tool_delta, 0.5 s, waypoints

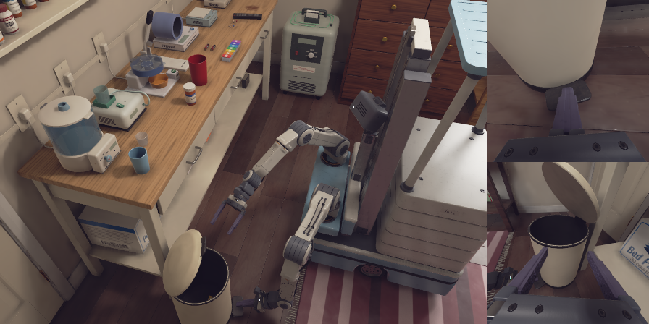R -108 1268 880, -54 39 -75, -81 1 59, 80. L -39 1620 703, -80 57 16, 19 0 98, 0. Camera 1668, -1 71 71, 100 1 0

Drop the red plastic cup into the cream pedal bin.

R469529415493479508500 L523501483500500500500
